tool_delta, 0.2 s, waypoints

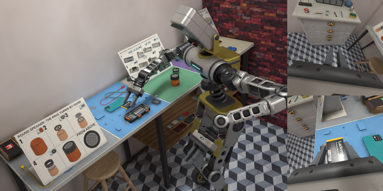R -239 1032 1567, -56 60 -57, -71 0 70, 58. L 69 898 883, -70 59 -40, -50 0 87, 14. Base. Camera 1125, -7 53 84, 99 13 0

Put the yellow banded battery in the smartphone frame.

R472470486500499500496 L500500500 B500500500
